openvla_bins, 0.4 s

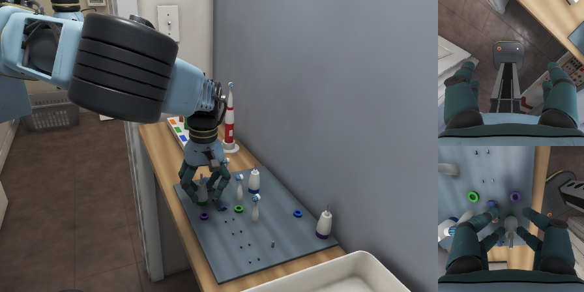R -34 100 720, -1 88 48, -95 14 -28, 35, tips 19 -25 131, 19 26 131, -19 17 131, -19 -17 131. L -352 -194 791, -2 88 48, 83 28 -48, 112, tips 19 66 131, 19 -66 131, -19 -66 131, -19 66 131. Base. Camera 494, 2 -88 -48

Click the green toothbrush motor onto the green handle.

124 111 132 127 135 136 79 128 128 128 128 128 128 128 128 128 128 128 127 128 128 128 128 128 128 255 128 128 128 128 128 128 128 128 128 128 128 128 128 128 128
